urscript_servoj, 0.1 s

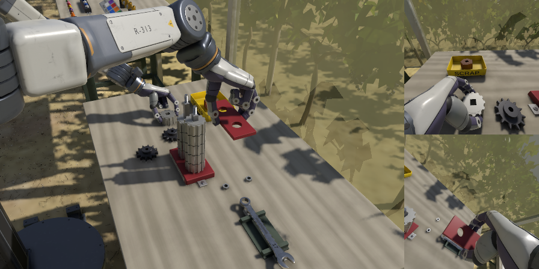R joints 115 73 -121 111 63 -57 44, 552 -392 302, 0 -14 -99, 100 0 0, 45, tips 14 16 124, 23 75 125, 6 76 125, -10 43 56, -22 41 51. L joints 30 32 -66 92 3 -41 102, 552 53 24, 15 -56 -82, -97 -26 0, 50, tips 15 -12 124, 24 -77 125, 6 -78 125, -9 -40 61, -21 -39 55. Torso joints 765. Base. Camera 274 -877 677, 32 73 -61, 92 -40 1
servoj([2.0087, 1.2814, -2.1073, 1.9328, 1.1020, -0.9993, 0.7640]) # right
rq_move(137) # right
set_thumb([0.014, 0.016, 0.124]) # right
set_index([0.023, 0.075, 0.125]) # right
set_middle([0.006, 0.076, 0.125]) # right
set_ring([-0.010, 0.043, 0.056]) # right
set_little([-0.022, 0.041, 0.051]) # right
servoj([0.5199, 0.5589, -1.1522, 1.6082, 0.0592, -0.7115, 1.7736]) # left
rq_move(122) # left
set_thumb([0.015, -0.012, 0.124]) # left
set_index([0.024, -0.077, 0.125]) # left
set_middle([0.006, -0.078, 0.125]) # left
set_ring([-0.009, -0.040, 0.061]) # left
set_little([-0.021, -0.039, 0.055]) # left
set_torso([0.765])
set_base([0.000, 0.000, 0.0000])

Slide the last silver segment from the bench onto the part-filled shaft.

servoj([2.0097, 1.2820, -2.1068, 1.9338, 1.1025, -1.0006, 0.7636]) # right
rq_move(176) # right
set_thumb([0.015, 0.037, 0.120]) # right
set_index([0.022, 0.064, 0.123]) # right
set_middle([0.005, 0.066, 0.122]) # right
set_ring([-0.011, 0.043, 0.056]) # right
set_little([-0.021, 0.041, 0.052]) # right
servoj([0.5194, 0.5597, -1.1518, 1.6096, 0.0584, -0.7115, 1.7741]) # left
rq_move(162) # left
set_thumb([0.017, -0.039, 0.119]) # left
set_index([0.022, -0.062, 0.122]) # left
set_middle([0.006, -0.065, 0.122]) # left
set_ring([-0.009, -0.040, 0.058]) # left
set_little([-0.021, -0.040, 0.053]) # left
